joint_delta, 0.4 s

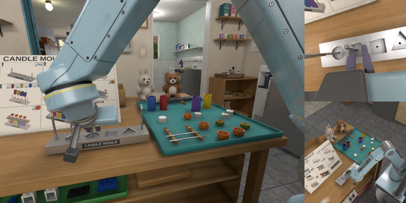R joints -62 26 2 114 -84 49 107, 398 401 51, 70 0 -71, 0 -100 0, 14. Torso joints 349. Base. Camera -26 321 232, 94 -23 -25, -24 -97 -1

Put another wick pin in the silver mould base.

R527445535524575471409500 B500500500
